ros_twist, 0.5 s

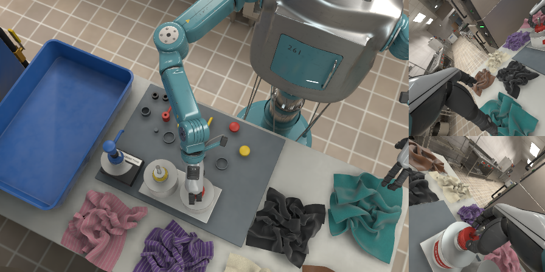R 621 -145 1062, 2 1 -100, 94 34 2, 32, tips 15 24 124, 24 71 125, 6 71 125. L 381 318 1244, 0 0 -100, -100 0 0, 96, tips 15 12 123, 21 -106 124, 4 -106 125. Base. Camera 868 -6 2198, -34 -16 -93, -43 90 0

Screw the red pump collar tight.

right_twist: {linear: {x: 0.001, y: 0.000, z: -0.038}, angular: {x: 0.00, y: 0.01, z: -0.46}}
right_gripper: {position: 0.015}
right_thumb: {thumb_x: 0.000, thumb_y: 0.008, thumb_z: -0.002}
right_index: {index_x: -0.001, index_y: -0.005, index_z: -0.001}
right_middle: {middle_x: 0.000, middle_y: -0.005, middle_z: -0.002}
left_twist: {linear: {x: 0.000, y: 0.000, z: 0.000}, angular: {x: 0.00, y: 0.00, z: 0.00}}
left_gripper: {position: 0.096}
left_thumb: {thumb_x: 0.000, thumb_y: 0.000, thumb_z: 0.000}
left_index: {index_x: 0.000, index_y: 0.000, index_z: 0.000}
left_middle: {middle_x: 0.000, middle_y: 0.000, middle_z: 0.000}
cmd_vel: {linear: {x: 0.000, y: 0.000}, angular: {z: 0.000}}
